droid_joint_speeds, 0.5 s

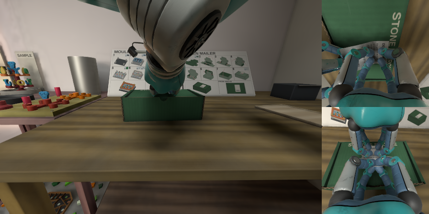R joints 116 23 -104 118 41 -92 -96, 479 -9 93, 92 0 -40, -27 -73 -63, 0, tips 0 -6 118, 8 0 118, 0 6 117, -6 0 118. L joints 106 18 -82 56 105 -89 -74, 529 -3 83, 1 0 -100, 67 74 1, 15, tips 0 17 123, 12 0 121, 0 -12 121, -16 0 123. Torso joints 389. Base. Head 0 17. Camera 170 0 126, 96 0 -30, 0 -100 0

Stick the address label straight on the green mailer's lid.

[0.02, -0.01, 0.02, 0.06, 0.03, -0.06, 0.03, 1.00, 0.000, -0.044, 0.035, 0.058, 0.000, 0.056, 0.000, 0.056, 0.056, -0.054, 0.000, 0.057, 0.00, 0.00, 0.00, 0.01, 0.00, 0.00, 0.01, 0.75, 0.000, 0.000, 0.000, 0.010, 0.000, 0.003, 0.000, -0.010, 0.003, 0.000, 0.000, 0.000, 0.000, 0.000, 0.000, 0.000, 0.00, 0.00]
